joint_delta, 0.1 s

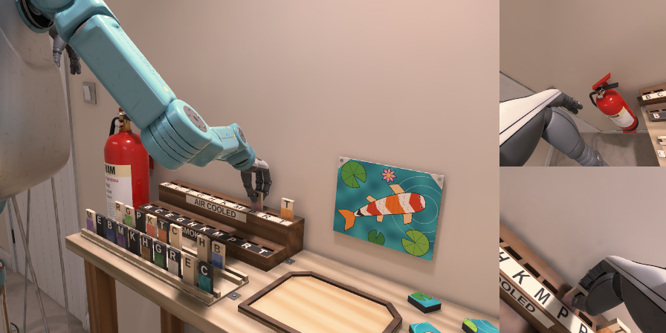R joints -19 40 13 94 14 -42 41, 365 -555 125, 15 -9 -99, 82 -55 17, 6, tips 15 36 124, 21 57 126, 4 57 126. L joints 120 9 -107 111 76 -76 105, 409 -20 442, 0 0 -100, -100 0 0, 96, tips 15 12 123, 21 -106 124, 4 -106 125. Torso joints 539. Base. Camera -699 -619 489, 96 8 -26, 9 -100 3

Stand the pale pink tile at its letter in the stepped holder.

R492508509520509483501503t500498500i500501500m500502500 B500500500
